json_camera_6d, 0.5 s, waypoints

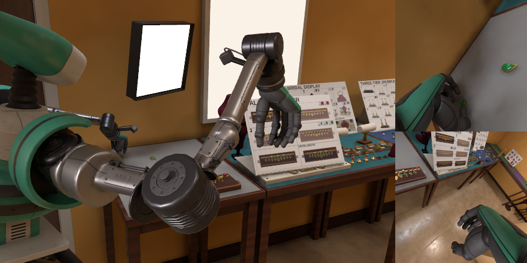R 158 20 792, -15 97 18, 69 -3 72, 36, tips 15 21 124, 21 72 125, 4 72 125, -12 73 122, -27 75 109. L -331 109 1549, -1 93 37, -10 37 -92, 17, tips 17 -24 107, 17 -69 107, 6 -44 74, -10 -40 66, -22 -39 59. Base. Camera 600, 2 -95 -31
{"right": {"position": [0.158, 0.020, 0.792], "rotation": [-0.704, -0.229, 0.672, 0.695, -0.025, 0.719], "gripper": 0.036, "thumb": [0.015, 0.021, 0.124], "index": [0.021, 0.072, 0.125], "middle": [0.004, 0.072, 0.125], "ring": [-0.012, 0.073, 0.122], "little": [-0.027, 0.075, 0.109]}, "left": {"position": [-0.331, 0.109, 1.549], "rotation": [0.995, 0.046, -0.093, -0.103, 0.372, -0.922], "gripper": 0.017, "thumb": [0.017, -0.024, 0.107], "index": [0.017, -0.069, 0.107], "middle": [0.006, -0.044, 0.074], "ring": [-0.010, -0.040, 0.066], "little": [-0.022, -0.039, 0.059]}, "base": [0.000, 0.000, 0.000]}

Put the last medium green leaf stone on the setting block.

{"right": {"position": [0.158, 0.021, 0.792], "rotation": [-0.704, -0.230, 0.672, 0.695, -0.025, 0.719], "gripper": 0.036, "thumb": [0.015, 0.020, 0.124], "index": [0.021, 0.073, 0.125], "middle": [0.005, 0.072, 0.125], "ring": [-0.012, 0.073, 0.122], "little": [-0.027, 0.075, 0.109]}, "left": {"position": [-0.331, 0.101, 1.547], "rotation": [0.965, 0.095, -0.244, -0.262, 0.360, -0.896], "gripper": 0.017, "thumb": [0.017, -0.024, 0.107], "index": [0.017, -0.069, 0.108], "middle": [0.006, -0.043, 0.073], "ring": [-0.010, -0.040, 0.066], "little": [-0.021, -0.040, 0.059]}, "base": [0.000, 0.000, 0.000]}
